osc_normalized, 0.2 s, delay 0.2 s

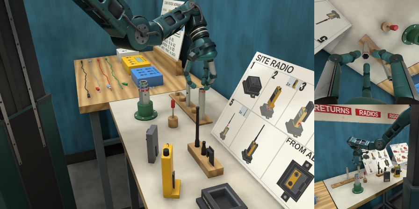R 313 422 147, 0 0 -100, -82 58 0, 35, tips 0 -26 153, 22 13 153, -22 13 152. Base. Camera 514 -451 482, -36 84 -42, 93 37 -5

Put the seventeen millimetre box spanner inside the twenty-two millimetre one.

[0.000, 0.000, 0.000, 0.000, 0.000, 0.000, 0.54, 0.000, 0.000, 0.000, 0.000, 0.000, 0.000, 0.000, 0.000, 0.000, 0.000, 0.000, 0.000]
